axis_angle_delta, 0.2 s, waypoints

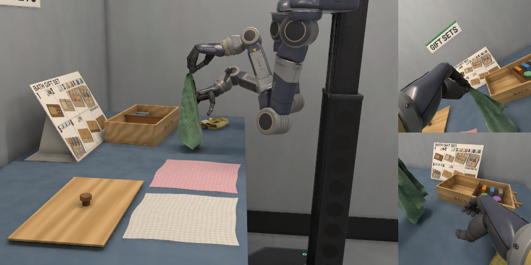R 416 -189 104, 11 58 -80, 99 1 14, 50, tips 15 14 124, 21 79 125, 4 79 125, -12 80 122, -28 81 109. L 429 41 311, 53 -10 -84, -85 -1 -53, 0, tips 14 -43 124, 22 -48 125, 6 -50 125, -13 -47 122, -28 -49 109. Base. Camera 262 1563 475, 9 -96 -26, -100 -10 2

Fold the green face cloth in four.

right position: 0.0 0.0 0.0; gripper: 5.0; thumb: 0.0 0.0 0.0; index: 0.0 0.0 0.0; middle: 0.0 0.0 0.0; ring: 0.0 0.0 0.0; little: 0.0 0.0 0.0
left position: 0.0 0.1 -0.8; rotation: -0.31 -0.49 0.81 0.1; thumb: 0.6 -3.5 -2.0; index: -0.3 1.9 -1.0; middle: -0.1 1.0 -0.5; ring: 0.0 0.0 0.0; little: 0.0 0.0 0.0
base: 0.0 0.0 0.0
